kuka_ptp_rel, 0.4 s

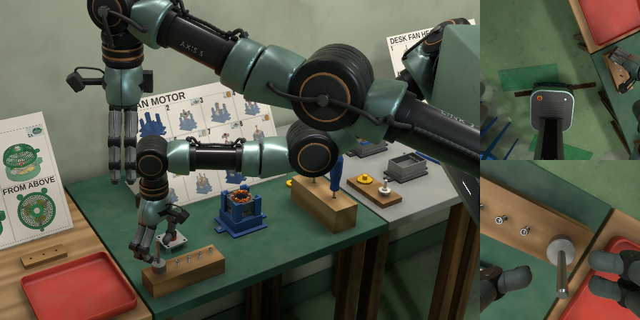R joints 46 -1 45 -1 -92 -59, 620 -238 98, 0 0 -100, 51 86 0, 44, tips 0 -31 130, 12 30 130, -12 30 130. L joints 99 -22 10 5 -107 114, 629 -10 473, 3 -2 -100, 2 -100 2, 126, tips 0 75 145, 12 -74 147, -12 -74 147. Torso joints 837. Base. Camera 480 893 964, -3 -87 -49, -100 2 1

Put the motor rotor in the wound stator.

R: PTP_REL {A1 1.29, A2 -0.07, A3 -7.78, A4 -0.03, A5 6.50, A6 0.14}
R: GRIP(44.1)
